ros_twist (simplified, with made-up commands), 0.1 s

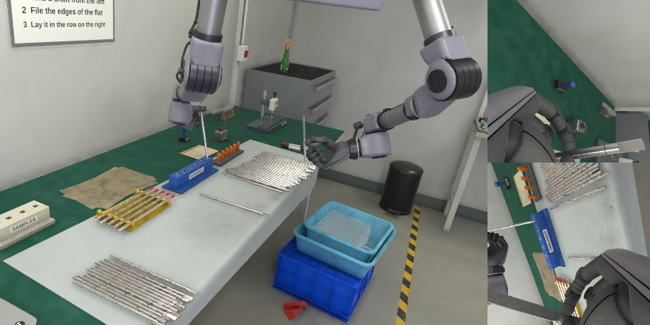R 126 -85 258, 9 95 28, 46 21 -86, 0, tips 15 35 109, 21 54 110, 5 45 62, -12 43 56, -28 40 51. L 527 163 238, 60 -80 8, -65 -42 64, 0, tips 14 -37 108, 21 -54 109, 5 -45 63, -12 -43 56, -28 -40 51. Base. Camera -940 415 646, 89 -27 -38, -24 -96 11

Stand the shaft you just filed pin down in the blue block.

right_twist: {linear: {x: 0.000, y: 0.000, z: 0.000}, angular: {x: 0.00, y: 0.00, z: 0.00}}
right_gripper: {position: 0.000}
right_thumb: {thumb_x: 0.000, thumb_y: 0.000, thumb_z: 0.000}
right_index: {index_x: 0.000, index_y: 0.000, index_z: 0.000}
right_middle: {middle_x: 0.000, middle_y: 0.000, middle_z: 0.000}
right_ring: {ring_x: 0.000, ring_y: 0.000, ring_z: 0.000}
right_little: {little_x: 0.000, little_y: 0.000, little_z: 0.000}
left_twist: {linear: {x: -0.004, y: -0.005, z: -0.021}, angular: {x: 0.00, y: 0.00, z: 0.00}}
left_gripper: {position: 0.000}
left_thumb: {thumb_x: 0.000, thumb_y: 0.000, thumb_z: 0.000}
left_index: {index_x: 0.000, index_y: 0.000, index_z: 0.000}
left_middle: {middle_x: 0.000, middle_y: 0.000, middle_z: 0.000}
left_ring: {ring_x: 0.000, ring_y: 0.000, ring_z: 0.000}
left_little: {little_x: 0.000, little_y: 0.000, little_z: 0.000}
cmd_vel: {linear: {x: 0.000, y: 0.000}, angular: {z: 0.00}}
